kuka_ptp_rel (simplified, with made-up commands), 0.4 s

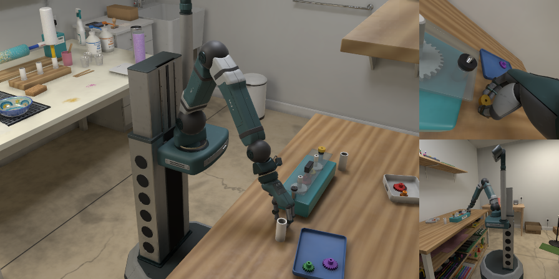R joints 27 20 120 3 0, 531 -225 18, 0 0 -100, 89 -45 0, 24, tips 15 27 124, 24 66 126, 7 66 126. Torso joints 486. Base. Camera 862 -1313 925, -42 77 -48, 88 48 0

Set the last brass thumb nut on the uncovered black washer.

PTP_REL {A1 0.00, A2 -1.75, A3 -0.41, A4 2.15, A5 0.00}
GRIP(7.1)
SET_thumb({thumb_x 1.0, thumb_y 8.6, thumb_z -1.5})
SET_index({index_x -0.7, index_y -2.4, index_z -0.5})
SET_middle({middle_x 0.1, middle_y -2.3, middle_z -1.3})
